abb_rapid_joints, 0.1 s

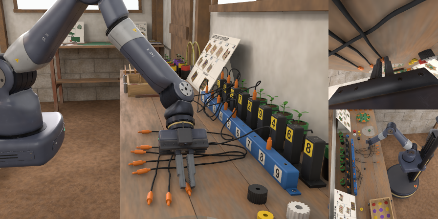R joints 21 55 82 -66 47 -61, 517 -329 16, 0 -71 -71, 100 0 0, 10. Torso joints 484. Base. Camera 391 -924 373, 12 95 -30, 99 -12 0
MoveAbsJ [20.6,55.3,82.1,-66.1,46.6,-60.6], vmax, fine, tool0;
g_MoveTo 10.3;
Set_torso [484.4];
Set_base [0.0,0.0,0.0];

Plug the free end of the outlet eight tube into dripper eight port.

MoveAbsJ [21.0,54.3,82.1,-63.5,46.3,-63.6], vmax, fine, tool0;
g_MoveTo 0.0;
Set_base [0.0,-0.1,0.0];
